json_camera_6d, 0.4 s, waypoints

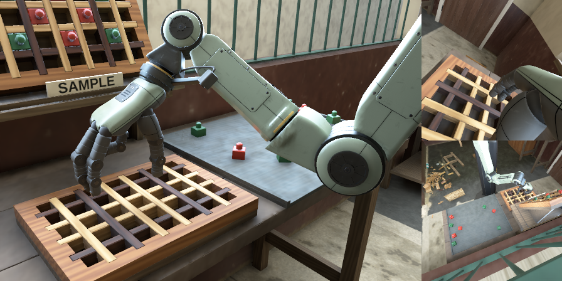R -145 61 642, -3 93 36, -83 17 -53, 98, tips 20 -1 149, 30 114 150, 8 118 150, -14 48 80. Base. Camera 393, 3 -93 -37
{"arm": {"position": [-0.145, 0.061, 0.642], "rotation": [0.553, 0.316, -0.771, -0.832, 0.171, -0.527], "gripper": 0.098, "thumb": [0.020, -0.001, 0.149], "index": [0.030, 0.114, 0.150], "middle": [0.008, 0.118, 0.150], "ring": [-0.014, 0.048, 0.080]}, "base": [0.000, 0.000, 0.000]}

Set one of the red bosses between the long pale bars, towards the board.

{"arm": {"position": [-0.086, 0.036, 0.713], "rotation": [0.444, 0.341, -0.829, -0.896, 0.136, -0.423], "gripper": 0.065, "thumb": [0.019, 0.017, 0.149], "index": [0.031, 0.097, 0.150], "middle": [0.008, 0.100, 0.150], "ring": [-0.014, 0.048, 0.080]}, "base": [0.000, 0.000, 0.001]}
